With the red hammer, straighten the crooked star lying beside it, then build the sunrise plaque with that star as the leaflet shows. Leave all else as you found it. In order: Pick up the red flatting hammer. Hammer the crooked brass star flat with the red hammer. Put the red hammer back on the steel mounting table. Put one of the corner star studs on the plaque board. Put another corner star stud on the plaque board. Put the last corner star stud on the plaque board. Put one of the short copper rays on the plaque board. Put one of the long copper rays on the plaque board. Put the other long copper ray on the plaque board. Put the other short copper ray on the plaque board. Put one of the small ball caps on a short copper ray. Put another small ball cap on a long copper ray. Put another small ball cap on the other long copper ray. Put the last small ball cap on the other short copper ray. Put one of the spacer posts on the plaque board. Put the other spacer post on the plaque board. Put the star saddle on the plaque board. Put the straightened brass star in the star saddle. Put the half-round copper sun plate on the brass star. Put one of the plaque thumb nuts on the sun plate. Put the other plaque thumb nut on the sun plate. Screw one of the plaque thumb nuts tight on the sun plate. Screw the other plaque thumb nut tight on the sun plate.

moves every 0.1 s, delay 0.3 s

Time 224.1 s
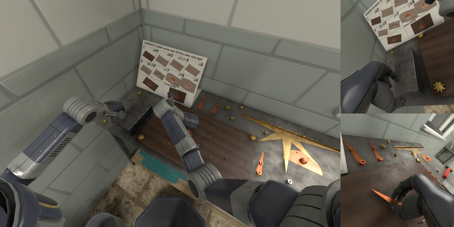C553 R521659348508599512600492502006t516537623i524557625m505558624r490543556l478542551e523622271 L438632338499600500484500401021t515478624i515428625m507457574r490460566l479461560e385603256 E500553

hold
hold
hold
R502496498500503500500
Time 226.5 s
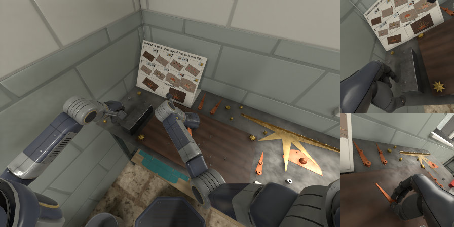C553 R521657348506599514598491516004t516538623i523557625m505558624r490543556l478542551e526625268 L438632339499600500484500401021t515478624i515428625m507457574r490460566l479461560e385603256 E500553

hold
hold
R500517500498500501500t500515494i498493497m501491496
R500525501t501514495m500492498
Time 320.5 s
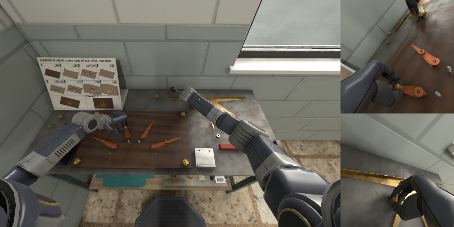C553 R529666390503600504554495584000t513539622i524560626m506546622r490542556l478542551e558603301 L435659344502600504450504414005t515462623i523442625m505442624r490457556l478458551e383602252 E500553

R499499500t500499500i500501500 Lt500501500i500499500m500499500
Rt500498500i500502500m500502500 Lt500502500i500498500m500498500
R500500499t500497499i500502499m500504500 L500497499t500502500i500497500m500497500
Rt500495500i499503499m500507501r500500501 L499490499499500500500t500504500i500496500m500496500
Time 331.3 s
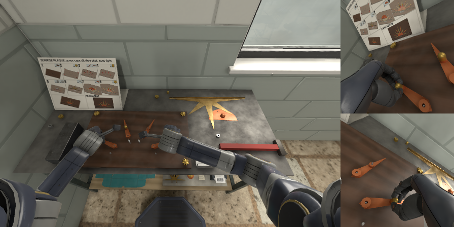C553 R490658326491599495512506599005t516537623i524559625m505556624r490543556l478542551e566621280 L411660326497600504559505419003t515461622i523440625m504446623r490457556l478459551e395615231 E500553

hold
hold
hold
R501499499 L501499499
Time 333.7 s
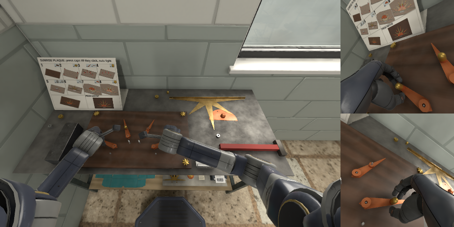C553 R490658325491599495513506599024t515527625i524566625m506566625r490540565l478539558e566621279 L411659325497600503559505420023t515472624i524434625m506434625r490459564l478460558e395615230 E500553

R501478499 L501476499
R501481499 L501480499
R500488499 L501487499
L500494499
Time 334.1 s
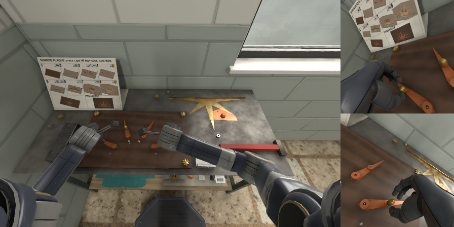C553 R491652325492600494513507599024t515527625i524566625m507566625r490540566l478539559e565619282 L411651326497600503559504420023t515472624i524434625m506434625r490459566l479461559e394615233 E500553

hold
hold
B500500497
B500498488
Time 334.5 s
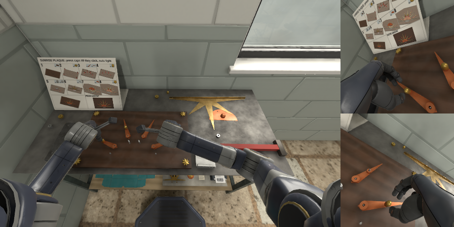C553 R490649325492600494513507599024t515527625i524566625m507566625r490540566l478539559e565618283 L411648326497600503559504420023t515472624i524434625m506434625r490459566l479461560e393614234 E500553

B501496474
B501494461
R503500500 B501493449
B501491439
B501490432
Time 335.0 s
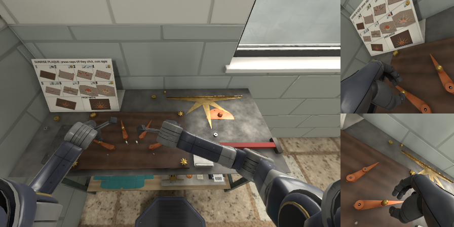C553 R491649326492600494513507599024t515527625i524566625m507566625r490540566l478539559e565618283 L411648326497600503559504420023t515472624i524434625m506434625r490459566l479461560e394614234 E500553

B501490428
B501490427
B501490430
B501491436
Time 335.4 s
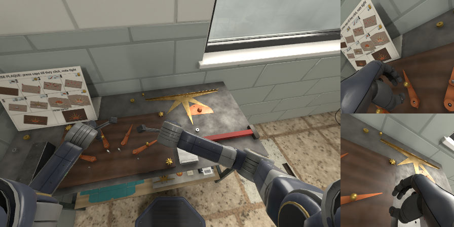C553 R491649326492600494513507599024t515527625i524566625m507566625r490540566l478539559e565619283 L411648326497600503559504420023t515472624i524434625m506434625r490459566l479461560e393614233 E500553

B501492444
B501494454
R500499499 B501495466
B501497480
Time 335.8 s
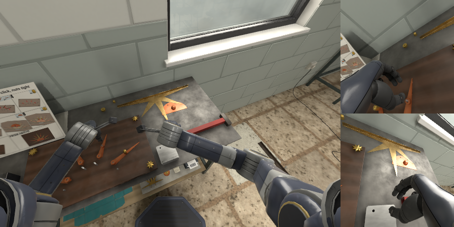C553 R490649325492600494513507599024t515527625i524566625m507566625r490540566l478539559e566618282 L411648326497600503559504420023t515472624i524434625m506434625r490459566l479461560e394614235 E500553

hold
hold
hold
hold
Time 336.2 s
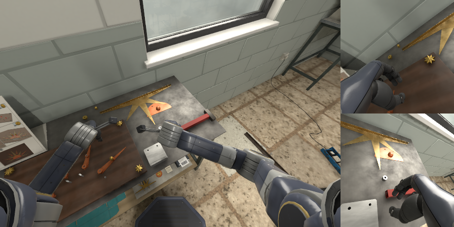C553 R490649326492599494513507599024t515527625i524566625m507566625r490540566l478539559e564618283 L411648326497600503559504420023t515472624i524434625m506434625r490459566l479461560e393614233 E500553

hold
hold
L495501510
L487502523500501500500
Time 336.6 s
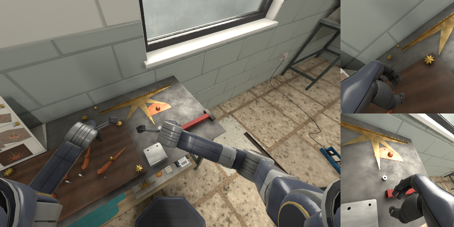C553 R491649326492600494513507599024t515527625i524566625m507566625r490540566l478539559e565618283 L411648326497600503559504420023t515472624i524434625m506434625r490459566l479461560e393614234 E500553

L479504538e492494529
L474506549501502500500e489488538
L471506555501502500500e489484542
L469505556501502500500e492482544
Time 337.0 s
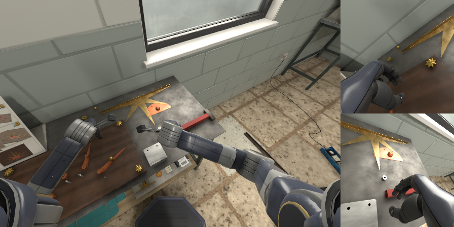C553 R490649326492600494513507599024t515527625i524566625m507566625r490540566l478539559e565618283 L407649333497600502559504419023t515472624i524434625m506434625r490459566l479461560e391613241 E500553

L469505556501502500500e495481545
L470505555e499479546
L472505552502502501500e504479545
L474504547
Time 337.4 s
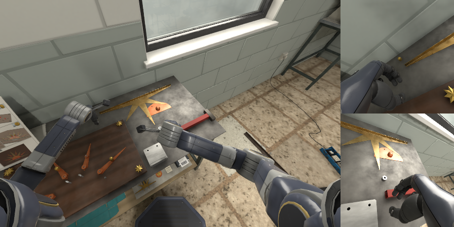C553 R491649326492600494513507599024t515527625i524566625m507566625r490540566l478539559e565619283 L394652357498600502556503417023t515472624i524434625m506434625r490459566l479461560e388605260 E500553

L480502535
L487501523501501500500
L494500511
L498499502501500501500
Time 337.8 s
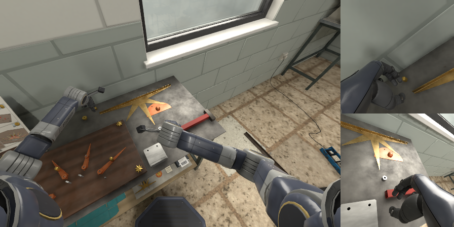C553 R491649325492600494513507599024t515527625i524566625m507566625r490540566l478539559e565619283 L382655379498600503554503416023t515472624i524434625m506434625r490459566l479461560e391597277 E500553

hold
hold
L501507499
L501514500
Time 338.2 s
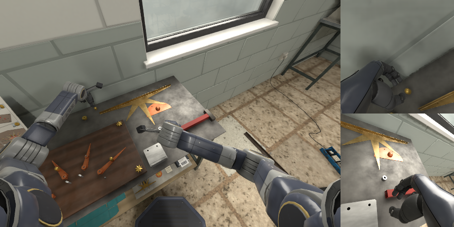C553 R491649325492600494513507599024t515527625i524566625m507566625r490540566l478539559e565619283 L379655383498600503554504416023t515472624i524434625m506434625r490459566l479461560e392596280 E500553

L501519500
L501520500
L501517499t501495499i500503499m500503499l500500499
L501512499t500498500i500502500m500502500l500499500
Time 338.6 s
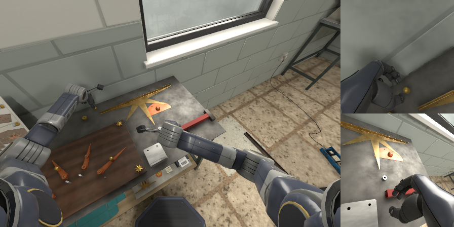C553 R491649325492600494513507599024t515527625i524566625m507566625r490540566l478539559e565619283 L380659384498600503554504416023t515472624i524434625m506434625r490459566l479461560e394598281 E500553

L501506498t501494499i500503499m500503499r500500499l500500499
Lt501488497i499506499m500506498r500500497l500500498
Lt502483495i499508498m499508497l501500497
Lt501490497i499505499m500505498r500500497
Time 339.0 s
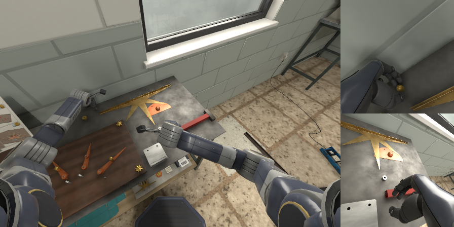C553 R491649325492600494513507599024t515527625i524566625m507566625r490540566l478539559e565618283 L379666384498600503554504416019t515470624i524436625m506436625r490459566l479461559e396599282 E500553

Lt501488496i499507498m500506498r500500497l501499498
Ll501500498
Lt501487496i499508498m499507498r500500497l500500498
Lt501487495l500500498
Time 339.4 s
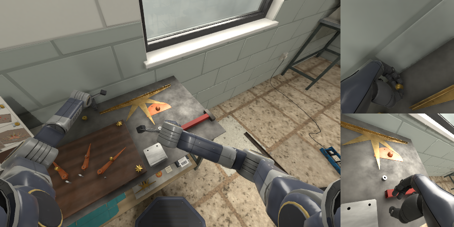C553 R490649325492600494513507599024t515527625i524566625m507566625r490540566l478539559e565619283 L380667384498600503554504416008t516463622i523439624m506440624r490459562l479460556e396600282 E500553

Lt501486495i499509497m500508497r500499497l500500498
Ll500499498
hold
Lr500499498l500499499
R503500500t500499500i499501500m500501500 L501498499
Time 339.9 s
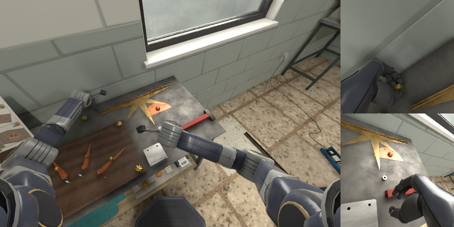C553 R490649325492600494513507599024t515527625i524566625m507566625r490540566l478539559e565619283 L380667384498600503554504416007t516463623i524440625m506441624r490459558l479460553e396600282 E500553

R512500502 L502489499
R524501506501499499500 L506479500r499499499l500499499e493493499
R539502511502499499500 L524478501501502500500e495495500
R551503515502499499500 L544483502500504500500e502499503
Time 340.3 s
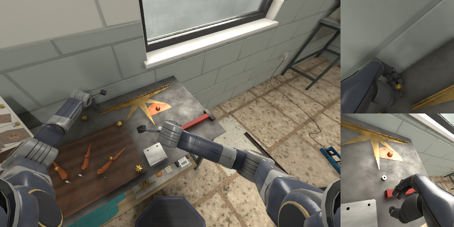C553 R493649326492600494513507599025t515527625i523567625m507567625r490540566l478539559e566619281 L380665384498600503554504416007t516463623i524440625m507441624r490458557l478459552e396599281 E500553

R558504516502499499500e537497473 L557489502500504500500e509503507
R560505517502499498500e536494473 L561493502500504500500e512504509
R560504518502499498500e533491474 L561496499500505500500e513504510
R559504518502499498500e530489476 L560496496500505500500e514504510
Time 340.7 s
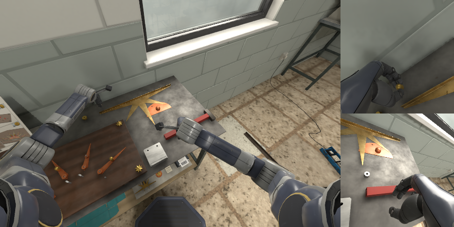C553 R513650333494600497511504599025t515526625i523567625m507567625r490540566l478539559e581619271 L396658385498600504550504414007t516463623i524440624m507441624r489457556l478458551e395599282 E500553

R559504517502499498500e528487477 L560495493500505500500e515505510
R559503517502499498500e525486480 L560495490500505500500e515504510
R559504517502499498500e522485483 L559495487500505500500e516504510
R558504518502499499500e520485486 L558495484500505500500e516504509
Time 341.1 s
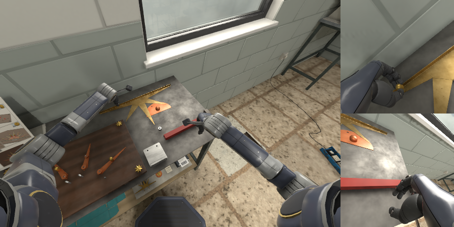C553 R538653341497600500509500600025t515526625i523567625m507567625r490540566l478539559e594615260 L422656384498600504544505410007t516463623i524440624m507441624r489457556l478458551e401601286 E500553

R554503516502499499500e517485490 L557495481500505500500e517504509
R548502514502499498500e514486493 L556495478499505500500e517504509
R536502510502499499500 L555495475499506500500e518505508
R524501507 L552495473500506499500e518505507
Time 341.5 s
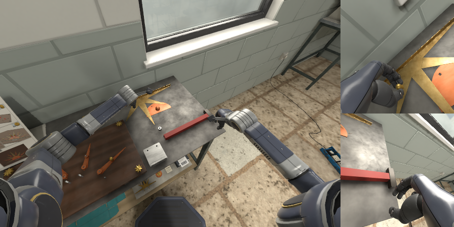C553 R563655349499600502507498600025t515526625i523567625m507567625r490540566l478539559e603608253 L448654377498600505537505407007t516463623i524440624m507441624r489457556l478458551e407603289 E500553

R511499503501500499500 L546495472500505499500e517504506
L540496474500504500500e516503506
L530498479500503500500e514502505
R499500499 L520498486500502500500
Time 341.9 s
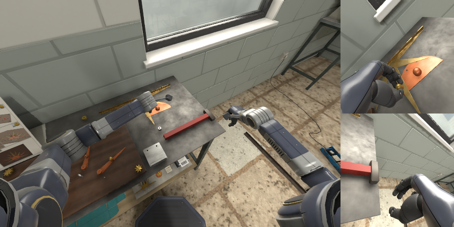C553 R575655353500600504506496600025t515526625i523567625m507567625r490540566l478539559e606604252 L471652366499600504529505405007t516463623i524440624m507441624r489457556l478458551e414605292 E500553

L509498493
L502499497
hold
hold
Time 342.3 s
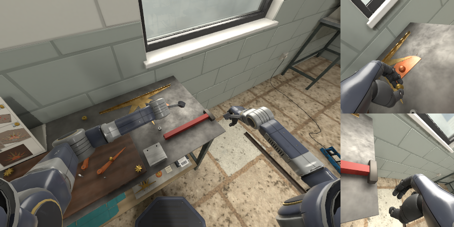C553 R575655353500600504506496600025t515526625i523567625m507567625r490540566l478539559e605605252 L480652360498600505526505404007t516463623i524440624m507441624r489457556l478458551e418606294 E500553

hold
hold
R498499499
L498499500
R498499499
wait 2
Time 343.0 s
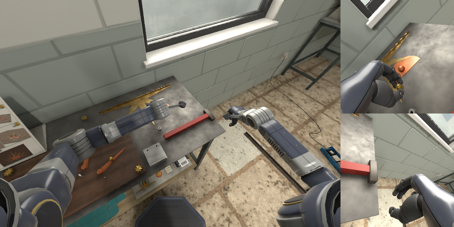C553 R574655353500600504506496600025t515526625i523567625m507567625r490540566l478539559e605605252 L480652360499600505526505404007t516463623i524440624m507441624r489457556l478458551e418606293 E500553

hold
B499501503
B496504513
B492508528
B488513542
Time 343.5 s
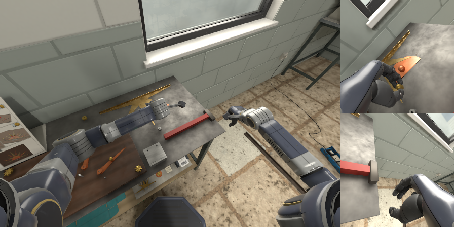C553 R574655353500600504506496600025t515526625i523567625m507567625r490540566l478539559e605605252 L480652360499600505526505404007t516463623i524440624m507441624r489457556l478458551e418606293 E500553

L496499497500501499500 B484516554
B481519563
B479520569
B478521572
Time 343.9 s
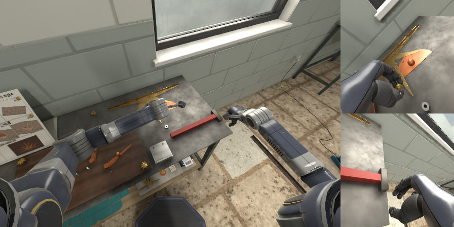C553 R574656352500600504506496600025t515526625i523567625m507567625r490540566l478539559e603605253 L479651360498600504526505404007t516463623i524440624m507441624r489457556l478458551e414606290 E500553

B478520572
B480520568
R500499499 B482518562
L500500500 B485515553
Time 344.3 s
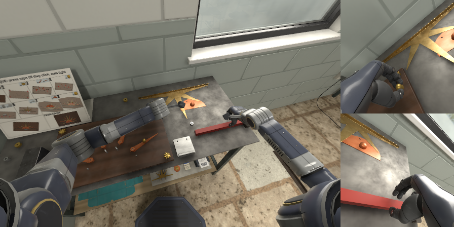C553 R574655352500600504506496600025t515526625i523567625m507567625r490540566l478539559e604605254 L480652360499600504525504403007t516463623i524440624m507441624r489457556l478458551e415606290 E500553

B488512541
B492508527
B496504512
hold
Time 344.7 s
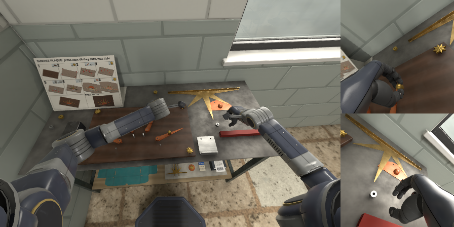C553 R575655353501600504506496600025t515526625i523567625m507567625r490540566l478539559e605605253 L481652360499600504525504403007t516463623i524440624m507441624r489457556l478458551e417606292 E500553

hold
hold
hold
hold
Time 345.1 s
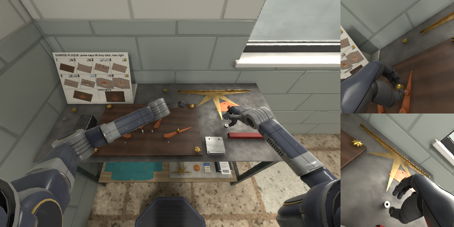C553 R574655353501600504506496600025t515526625i523567625m507567625r490540566l478539559e606605253 L480652360499600504525504403007t516463623i524440624m507441624r489457556l478458551e418606293 E500553

hold
hold
hold
R498506499 L498502496
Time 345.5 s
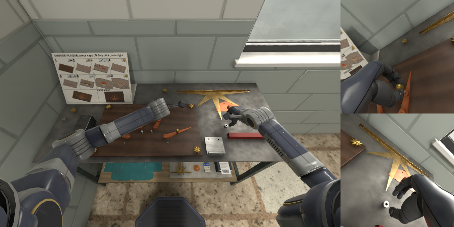C553 R574655353500600504506496600025t515526625i523567625m507567625r490540566l478539559e606605252 L480652360499600504525504403007t516463623i524440624m507441624r489457556l478458551e418606293 E500553

R497513499500499500500 L497505493m499506498
R497518499 L497506495
R498519499t500503500i500497500m500497500 L498505498t501487496
R498517499t501506499i500498500m500498500 L499504499
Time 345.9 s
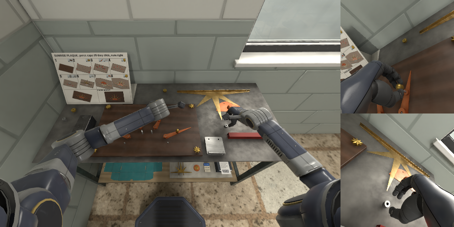C553 R574658352500600504506496600025t515526625i523567625m507567625r490540566l478539559e604606252 L480653359499600504525504403007t516463623i524440624m506441624r489457556l478458551e417607292 E500553

R499513499t500504500i500498500m500497500 L499503499
R500507499t500505500i500496500m500495500 L499503499i498508498m500505498
L499503499
Rt500505500i500495500m500495500 L500503499
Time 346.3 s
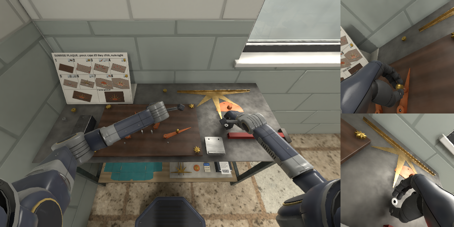C553 R573666353500600504505496600019t515531624i523565625m507565625r490540566l478539559e602609251 L479655358499600504525504403007t516463623i524440624m506441624r489457556l478458551e417608291 E500553

Rt500505500i500495500m500495500 L500502499
Rt500501500i501500500m500495500 L500502500
Rt500505498i500498499m500499499 L499502500
Rt501511496i499495498m499497498r500500498l501500499 L499501499
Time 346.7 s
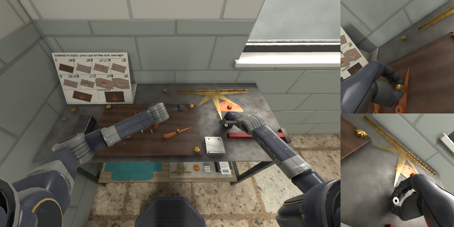C553 R573666353500600504505496600012t515533625i524560626m507559625r490540566l478539559e602609252 L479656359499600504525504403007t516463623i523440625m506441624r489457556l478458551e418608291 E500553

Rt501518494i498492498m499495497r500500497l501500497
Rt502519494i498491498m499492497
Rt501517494i499491497m500492496r500500497l501500497
Rr500500497
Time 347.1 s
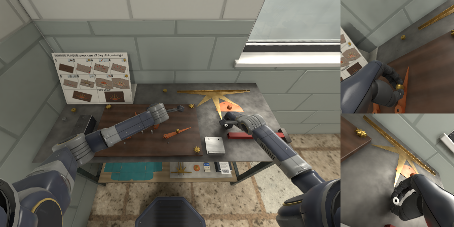C553 R573666353500600504505496600009t515535624i524560625m506558625r490540564l479540558e602609252 L479657359499600504525504403007t516463623i523440625m506441624r489457556l478458551e418609291 E500553

Rl500500498
Ri498492497r500500497l500500498 L500500499t502484494i498510496m500507497
L500502499t503476489i498514494m500511495
Rr500501497l500501498 L500504499t503475488
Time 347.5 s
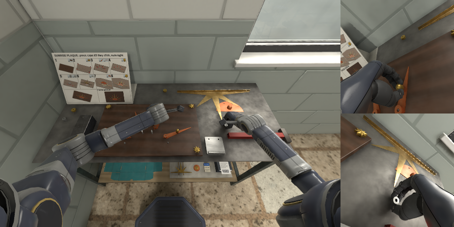C553 R573666353500600504505496600008t515536624i525559625m507558625r490540561l479540555e602609251 L479657359499600504525504403007t516463623i523440625m506441624r489457556l478458551e418609291 E500553

L500505499t503473488i498515494m500512495
L500505499t503474488
Rt501516495r500501499l500501499 L499505498m499513494
L500506498
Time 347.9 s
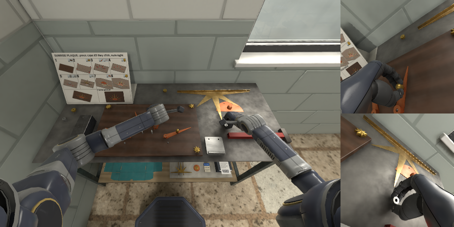C553 R573666353500600504505496600008t515536624i524559625m507558625r490541558l479540553e602609251 L479659359499600504526504403006t516462623i524441625m506441625r489457556l478458551e418609290 E500553

hold
Rr499501499l500501499
hold
hold
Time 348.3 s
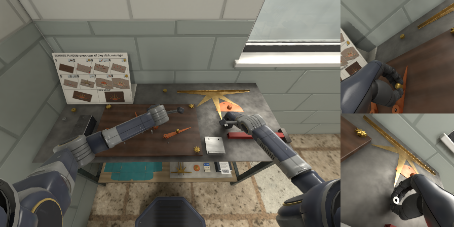C553 R573666353500600504505496600008t515536624i524559625m507558625r490542557l478541552e602609252 L479659359499600505526505403004t515461623i525441625m506442624r489457556l478458551e418609290 E500553

L499500499500500500500t503476489i496516494
hold
hold
L500500499
L499499499
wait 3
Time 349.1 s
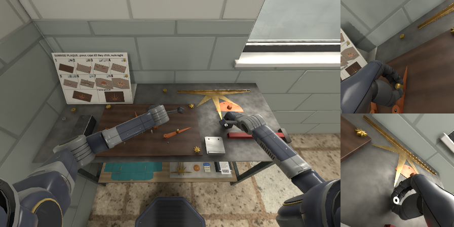C553 R573666353500600504505496600008t515536624i524559625m507558625r490542556l478542551e602609252 L479659359499600505525505403005t515461623i524441625m506442625r489457556l478458551e418609290 E500553

R499489499 Lt503482493i497512496m500509496
R496478498500498500500 Lt501495498i499503499m500503499
R482469494500491500500 Lt500501500i500499500m500499500
R467466488500483500500 L499499499t500502500i500498500m500498500
R456468484500477500500e514480509 L498491499t500503500i500497500m500497500
R451473483500474500500e513479514 L493481502t500500499i500500499m500500499
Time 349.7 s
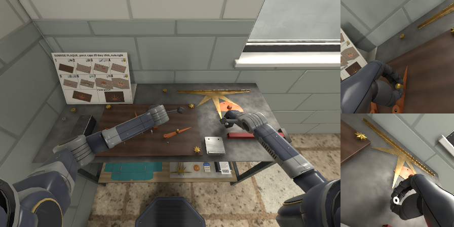C553 R572660352500600504503496600008t515535624i524559625m507558625r490542556l478542551e604606252 L479659359499600505525505403007t515463623i524440625m506441625r489457556l478458551e418609290 E500553

R447481482500472500500e508482518 L476478513500497500500t500506500i500496499m500495499r500501501l500501501
R444488481500471500500e503486521 L457482523499495500500t500507501i500496500m500495500r501503503l500500503
R443494481500470501500e499489525 L445486528499495500500r500502506l500501504
R443498481500470501500e495491529 L441489527500495500500t500504501m500498501r500501504l501503504
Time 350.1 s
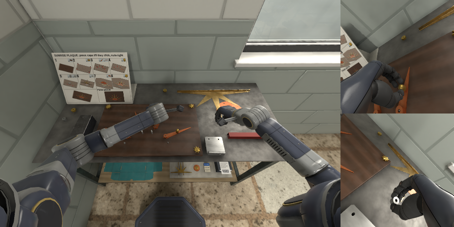C553 R553647346499600504468496595008t515536624i524559625m507558625r490542556l478542551e609598257 L477654360499600505526505404011t515465623i524438625m506439624r489457556l478458551e415607291 E500553

R444500480500471500500e491493533 L440491525500494500500r500500503l501502505
R444501480500471500500e486494536 L439493521500494500500i499499500r500500502
R445506481500470501500 L437496517500495500500r500500502
R446511481500471501500 L436498514501495500500r500500502l501500502
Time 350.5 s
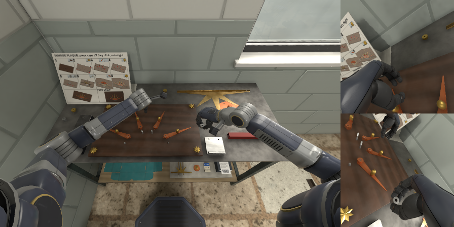C553 R528646337497600503430496571008t515536624i524559625m507558625r490542556l478542551e607594269 L453648372498600504534504406023t515472624i524434625m506434625r490460561l478461556e406603288 E500553

R451514483500475500500 L435499509501494500500t500501500r500500502e482494489
R458514485500478500500 L435499506500494500500r500500502e482492489
R469512489500484501500 L435499502500495500500r500500502e484494488
R480508492500489501500 L436500498500495500500e485495487
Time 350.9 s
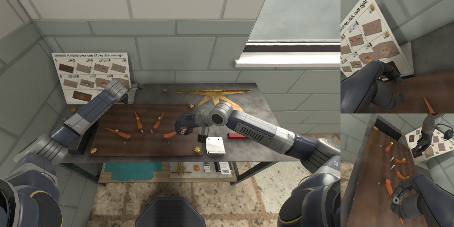C553 R505649329497600501406496534008t515535624i524559625m507558625r490542556l478542551e597594284 L426647379498600504542504409024t515472624i523433625m506434625r490460564l479461559e397600283 E500553

R491504495 L436500494500495500500e486495487
L436501491500495500500e487495487
L437504487500495500500e488496486
L438506484501495501500e490497486
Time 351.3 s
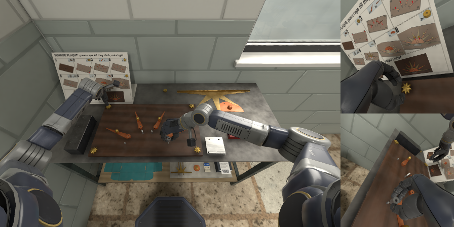C553 R493654325496600500401496512008t515535624i524559625m507558625r490542556l478542551e590596290 L397647380499600503549503413025t515473624i523433625m506434625r490460566l479461560e391598277 E500553

L439509481501495501500e491498486
L440511478500495500500
L444512478500496500500
L451511479500496501500
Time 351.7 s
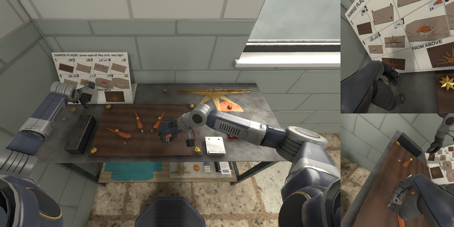C553 R492654325496600500401496513008t515535624i524559625m507558625r490542556l478542551e590596290 L369650374498600503555504417025t515473624i523433625m506434625r490460566l479461560e386597270 E500553

L463508483500497501500
L474505488500498500500
L488502494
L498500498
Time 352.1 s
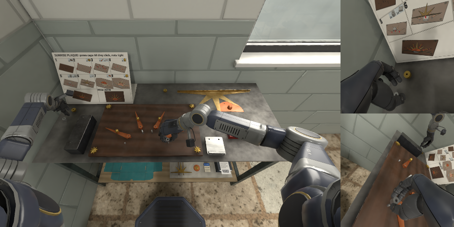C553 R493654325496600500401496513008t515535624i524559625m507558625r490542556l478542551e590596290 L346655365498600502560503420025t515473624i523433625m506434625r490460566l479461560e384596267 E500553

R501499499500499500500
hold
hold
hold
